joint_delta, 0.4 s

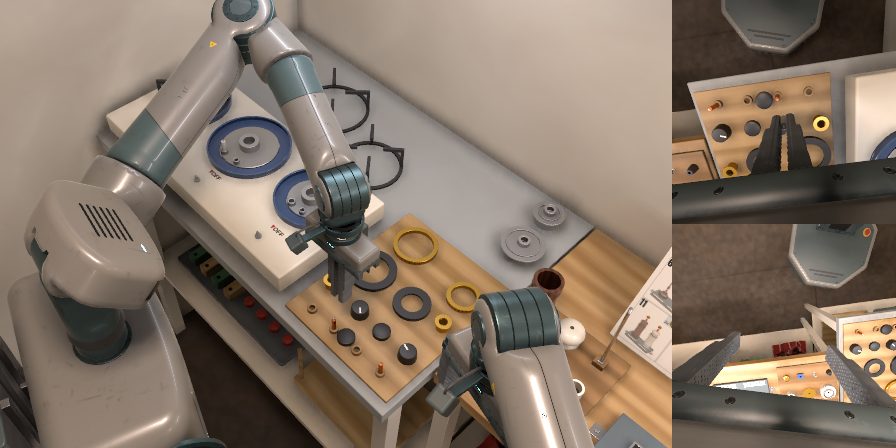R joints 124 54 -91 124 -58 100 -107, 431 -263 274, 0 0 -100, 0 100 0, 128. L joints 115 33 -109 131 -77 73 -70, 433 117 100, 0 0 -100, -28 96 0, 8. Torso joints 646. Base. Camera 108 -522 1135, 28 58 -77, 90 -44 0

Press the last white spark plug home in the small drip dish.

R500500500500500501500500 L537715460514498569309492 B500500500
